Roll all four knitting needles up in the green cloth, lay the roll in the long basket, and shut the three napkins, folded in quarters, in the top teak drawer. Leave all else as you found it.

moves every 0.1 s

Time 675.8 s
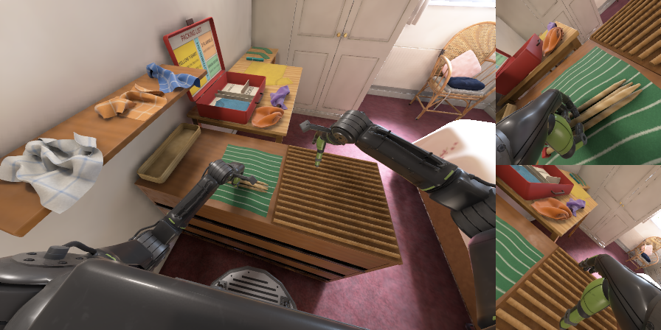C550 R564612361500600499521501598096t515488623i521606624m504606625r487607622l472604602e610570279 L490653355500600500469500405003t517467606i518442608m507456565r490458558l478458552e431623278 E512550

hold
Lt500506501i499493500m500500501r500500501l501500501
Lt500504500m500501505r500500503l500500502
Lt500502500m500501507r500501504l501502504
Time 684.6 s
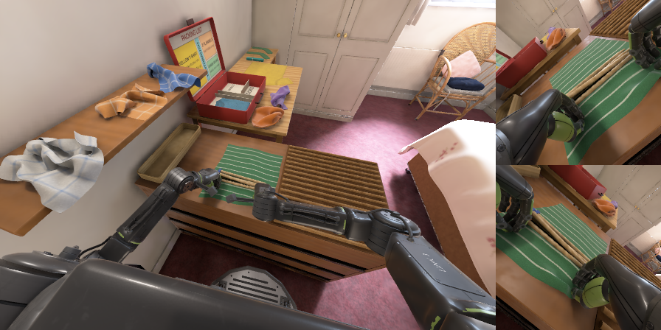C550 R510652331495600504516497599005t515539624i521558625m504558625r488557622l472559609e582599283 L465653347506600501457503410000t515453621i520444624m504443624r488444622l472442609e407618265 E512550

Rt504527487i499486494m500493496r500497500l500497500 L501498500t504478488i500513494m500506497r500501500l501501500
Ri499488495m500493497 Lt500512505i500500502m500499503r500499500l501499500
Rt504522488i499486494m500495498 Lt500509506m500500503r500505500l500505500
Rt504521488i500484494 Lt500506504i499503501m500502502
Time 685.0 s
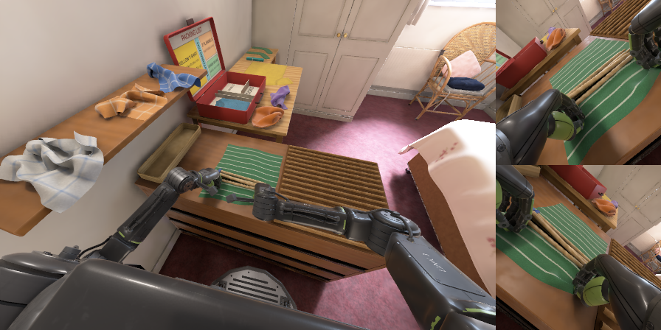C550 R510652331495600504516497599000t515550619i520556624m504553623r488554622l472556609e582599283 L465653347506600501457503410000t515457624i521443626m504445625r487445622l472443609e407618265 E512550

Rt505522488i500483493m501495498r500499500l500499500 Lt500498501i500506500m500504500r500505500l500505500
Lt500495500i500506500m500505500r500505500l501505500
R501499500t504521488i498482492m501494498r500498500l500498500 Li500507499m500505500
Rt500493505i499497501m499499502r500495500l501495500 Lm500501499
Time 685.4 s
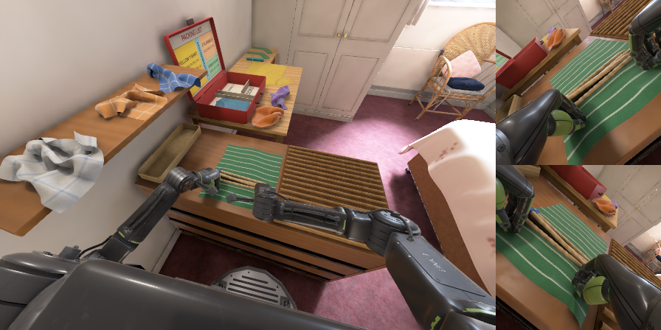C550 R510652332495600504516497599000t515552619i521557625m505554623r488553622l472555609e582599283 L465652347506600501457503410000t515457626i521447627m504450626r487452622l472451609e407618265 E512550

Rt500492505m499499502r500498500l501498500 Lt502480492i499514494m501506497
Rt500495503i501495500m500497501r500495500l500495500 Lt504466484i497521491m501510495
Rt500501501i500492499m500496500l500497500 Lt505460477i496524488m501512494
Ri500492498m500495500 Lt505463479
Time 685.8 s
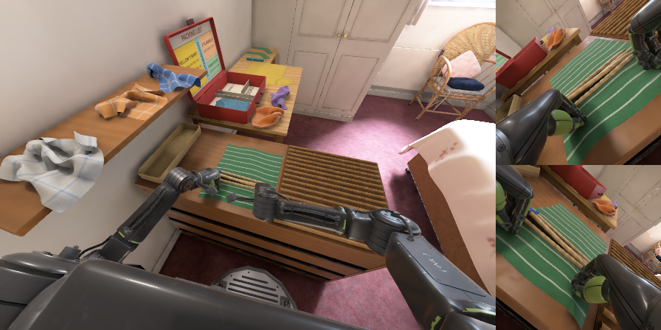C550 R510652332495600504516496599000t515545624i521555627m504551625r488548622l472550609e582599283 L465653347506600501457503410000t514451624i523449626m504452625r487453622l473451609e407618265 E512550

Rt501504500m500499500 Lt506464479
Rt502517493i499487495m501495497 Lt507465480
R501499499t505534484i498480491m501490495
Rt506540478i497477489m501488494
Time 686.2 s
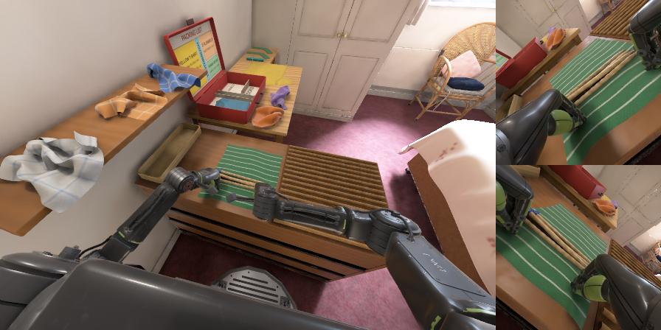C550 R510652332495600504516497599000t514546625i521550626m504549625r488547622l472549609e582599283 L465653347506600501457503410000t513449623i522450626m503452625r487453622l473451609e407618265 E512550

hold
hold
hold
hold
hold
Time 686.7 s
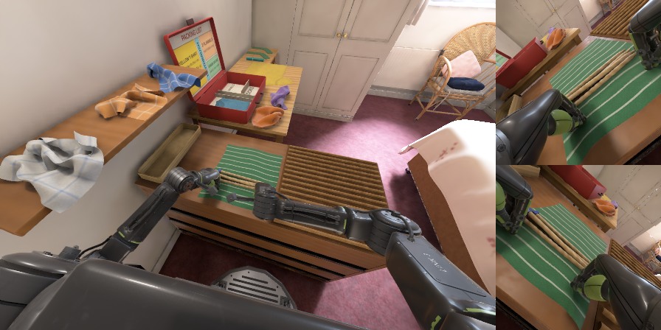C550 R510652332495600504516497599000t513548624i522551626m504549626r488547622l472549609e582599283 L465653347506600501457503410000t513449623i522450626m503452625r487453622l473451609e407618265 E512550

hold
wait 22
R500500500499500500500t506533482i497479490m501489494 L501500499499500500500t506469483i496521490m502510495
R500501500498500500500t505529485i497481491m501490495 L501501499498500501500t505473486i496519491m502509496
R501502500498500501500t504520491i498487495m501494497r500503500l500502500 L501502499498500501500t504482491i497514494m502505497r500498500l499497500
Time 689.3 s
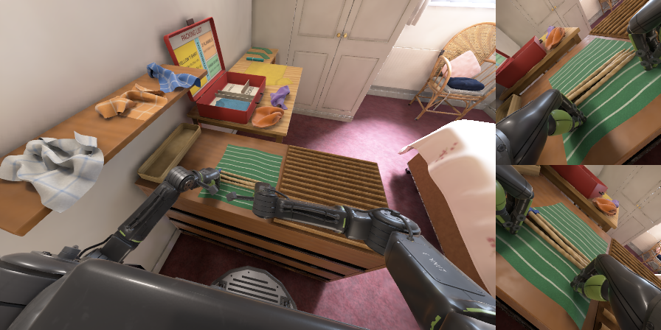C550 R510652332495600503516498599000t514548624i522551626m505549625r488547622l472549609e582598283 L465653347505600499457502410000t513450623i523450626m503452625r487453622l473451609e408618266 E512550

R501503499498500501500t503503498i499498498m500502499r500507500l499505500 L501503498498500501500t503499498i499501499m501498499r500493500l500496500
R500503498t501491500i499506500m499508500r500510501l501506500 L501503497t502511501i500495500m500492501r500490501l501494500
R500502496t501490500i499507500r500507500l501506500 L500503495t501512501i500492501m500492501r500493500l501494500
R500502494i499503499m500506501l500505500 L499503493i499495499m500494501l500494500
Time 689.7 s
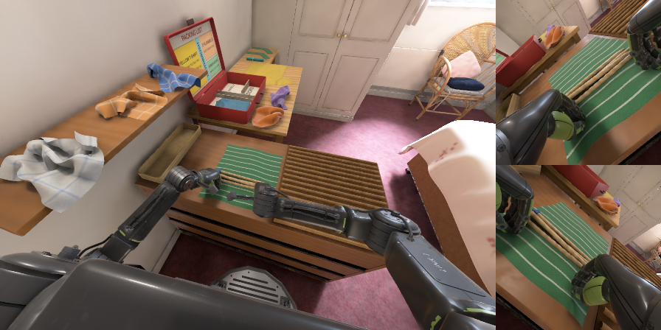C550 R509652332494600501516500599001t515540624i521557626m504555625r488556622l473556609e582599283 L465653346505600499457501410000t515459624i522444626m504445625r487444622l473444609e408618266 E512550

R499502492 L498503491l499496500
R498502490 L498503489i499499499m500498501
R497502488m500502501l500501500 L497503487i499500500
R497502487t500499501i500499500 L496503487t501503501i500501500
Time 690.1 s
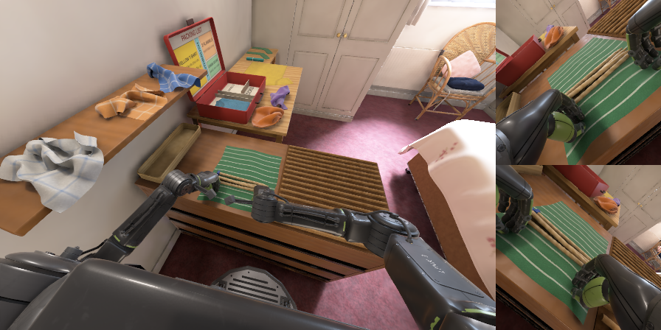C550 R508652328495600502516499599004t515538624i521557625m504557625r488557622l472559609e582600283 L464653342505600499457501410002t515460624i521442625m504444625r487443622l472441609e406617263 E512550

R497502487t500499500i500501500r500497500l500497500 L496503487t501504501
R497503487t500504499i500498500m500499500r500496500l500495500 L497503486i500501500m501498501
R497503487t501508497i500496498m500497499r500496500 L497503486t500504501
R497502487t501509497i500495498 L497503488t500504501
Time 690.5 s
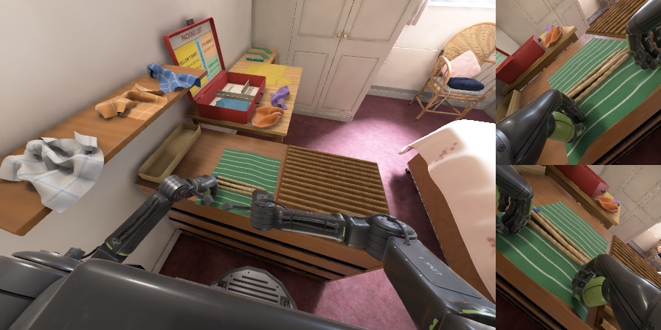C550 R507653323495600501516499599000t516543622i521554624m504554624r488553622l472554609e581602281 L462653337505600499457501410002t515461624i521443625m505444625r487443622l472441609e403616258 E512550

R497502489e498501500 L497503489t500505501
R498501492 L497503491t500505502m499498502
R499501493t500503499 L498503493t500503501m499498501r500503500l500504500
Ri499498500 L499503495t500497499i500502499m499500500r500504500l500505500
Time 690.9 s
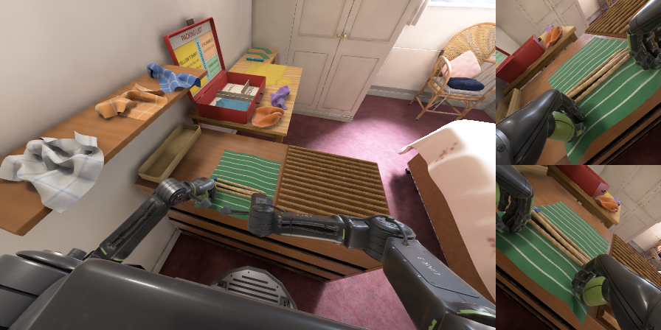C550 R506653320495600501516499599000t515545622i521555624m504554623r488552622l472554609e581602281 L461653335505600499457501410002t515461624i521443625m504444625r487445622l472443609e402616256 E512550

Rt500502500 Lt501492497i500505498m500502499r500504500
Rt501501500m500501501 Li500504499
Rt501501500i500498500r500499500 Lt500494498
R501502499t501500500i500499500l500499500
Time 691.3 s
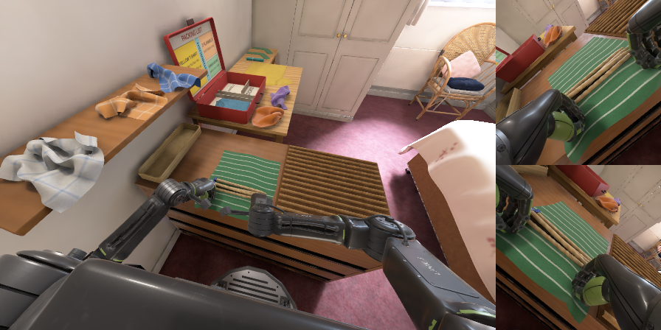C550 R506652320494600502516499599000t515543623i521554625m504554624r488551622l472553609e581602281 L461653334505600498457501410000t515456622i521446624m504446624r487448622l472446609e401615255 E512550

Rt500499501
Rt500499501 Lt501497499
Rt501499500i500501500m500501501 Lt501499500i500501500m500499501
R500502498t501498500r500499500l500499500 L501502498t501500500
R500502496 L500502495i500500501
R499502493t500498501 L499502493t500501500r500501500l500501500
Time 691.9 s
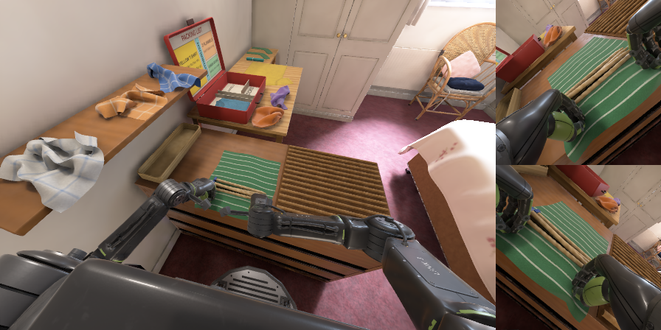C550 R506652320495600502516499599000t515542623i521555625m504554624r488550622l472552609e581602281 L461653334505600498457501410000t515457623i521446625m504445624r487448622l472446609e401615255 E512550

R499502492 L498503492t500505501i500498500m500498501r500496500l500498500
R499501493t500498501 L498502493t500506502i500496500m500497501r500494500l500494500
R499499495501500499500t500497501i500501500m500502501r500503500l500503500 L499499494500500500500m500496501r500494500
R499496496502501499500t500494501i500503501m500504501r500507500l499506500 L499496496502500499500t500506501i500496500m500495501r500496500l500495500
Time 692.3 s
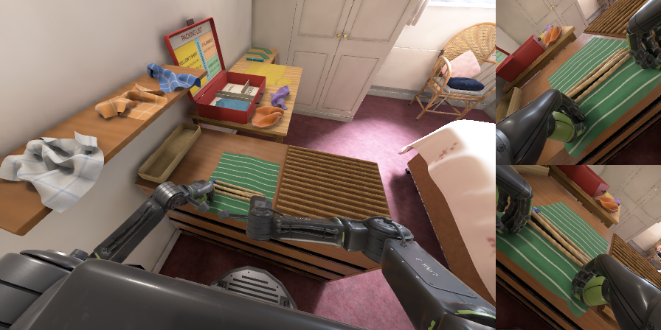C550 R505652317495600502516499599000t515541624i521556625m504555625r488551622l472553609e580603281 L461652332505600498457501410004t515461624i521442625m504443625r487443622l472441609e400615253 E512550

R500492497504501500500t500493501m500504501r500508500l500507500 L500492497504499498500
R501491497505501500500t500494500i500504500m500504500r500507500l500507500 L500489497505499498500t500504500i500498500r500497500l500497500
R501492497506501499500l501505500 L500490497505499498500t500501500r500498500
R500494497506501499500t500495500i500505500m500505500r500506500l501507500 L500493497505499498500t500504500i500496500m500497500r500495500l500495500
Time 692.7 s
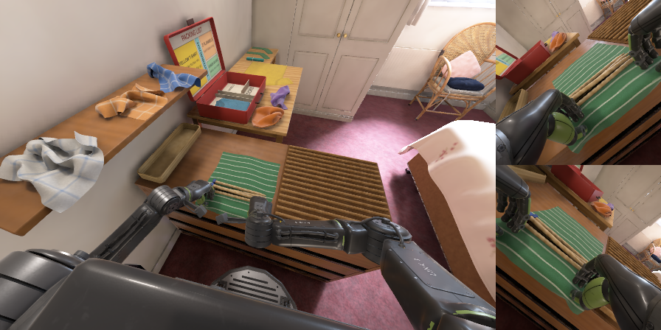C550 R505649316496600509518492598011t515534624i521560625m504560625r488560622l472561609e580603280 L460649331508600505458508409012t515467624i521440625m504439625r487439622l472438609e399614248 E512550

R498497496506501499500 L500497496506499497500
R498499495507501498500t500494500i500506500m500506500r500506500l500506500 L500499495507499497500t500506500i500494500m500494500r500494500l500494500
R497500494508501498500r500504500l500504500 L501500493507499497500
R496500494508500499500t500493500i500506500m500506500r500506500l500506500e492503500 L502500492508500497500t500506500i500494500m500494500r500494500l501494500
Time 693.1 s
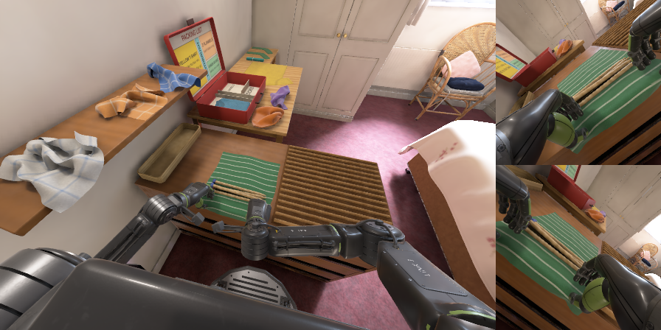C550 R504648315499598519519481596023t515528624i521566625m504566625r488567622l473569609e577605280 L460649329513598515460519410024t515472625i521434625m504433625r487433622l472431609e399613240 E512550

R495500494509500499500t500495500e491503501 L501500491509500497500
R495500493510501498500t500493500i500506500m500506500r500506500l500506500e489504499 L501500491509499496500t500507500i500494500m500494500r500494500l500494500
R494501492509501498500e488508496 L501500490509499496500t500505500
R495500494509501498500t500494500i500507500m500507500r500506500l500506500e489512491 L501500491509499497500t500507500i500494500m500494500r500494500l500494500
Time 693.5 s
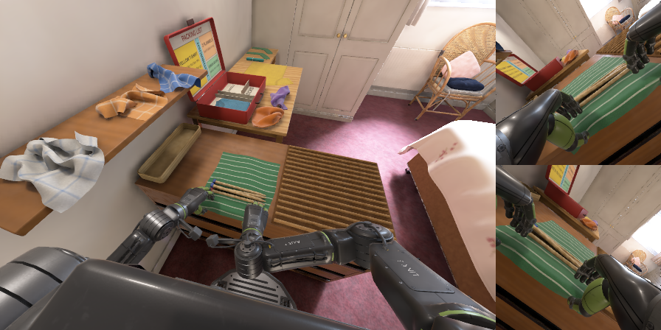C550 R501649313501594533519467593037t515521624i521573625m504573625r488573622l473575609e573607279 L461649326518594528462533413037t515479624i521427625m504427625r487426622l472425609e401612229 E512550

R495501494510501498500m500505500e490515486 L502501491509499497500l500495500
R495501494510501498500t500494500i500506500m500506500r500507500l500506500e491515485 L502501492508499496500t500506500i500494500m500494500r500494500l500494500
R496501495509500498500m500504500l500505500e492512487 L502502493508500496500
R497501496508500498500t500493500i500506500m500506500r500506500l501504500e494509490 L501502495508500497500t500506500i500493500m500493500r500493500l501496500
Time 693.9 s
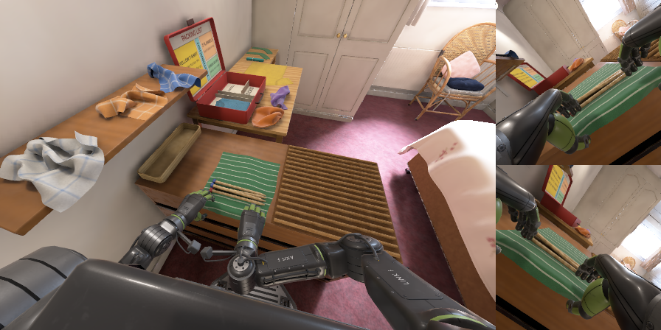C550 R499649311504589545519455587049t515515624i521579625m504579625r488580622l472582609e569613274 L461649323522590539465544417049t515485625i521421625m504421626r487421622l472418609e404610219 E512550

R498501497507500499500r500504500l500503500e495507491 L501501496507500497500t500505500r500495500l500496500
R499502498507500499500l500503500 L501503497506499497500m500497500
R500504499506500499500e498507491 L501505499506500498500l500498500
R501507500506500499500e499508488 L500508500505500498500
